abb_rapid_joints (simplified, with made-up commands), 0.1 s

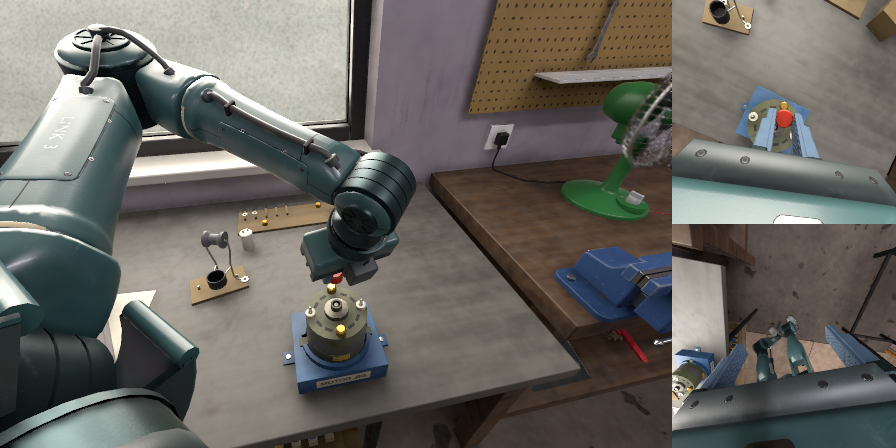R joints 109 65 -84 122 -71 105 -98, 351 -262 284, 1 0 -100, -37 -93 0, 110. L joints 115 45 -112 133 84 -95 -37, 365 223 186, 23 36 -91, 85 -52 0, 22. Torso joints 432. Base. Camera 101 48 523, 66 44 -61, 55 -83 0
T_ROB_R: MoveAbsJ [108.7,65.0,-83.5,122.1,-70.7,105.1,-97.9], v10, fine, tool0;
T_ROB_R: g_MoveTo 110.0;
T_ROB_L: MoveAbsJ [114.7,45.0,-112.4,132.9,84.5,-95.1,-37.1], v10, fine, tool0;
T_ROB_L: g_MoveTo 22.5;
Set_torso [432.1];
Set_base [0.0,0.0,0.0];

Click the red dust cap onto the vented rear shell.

T_ROB_L: MoveAbsJ [114.3,42.5,-110.9,135.0,86.9,-95.9,-31.8], v200, fine, tool0;
T_ROB_L: g_MoveTo 0.0;
Set_base [0.1,0.0,0.0];
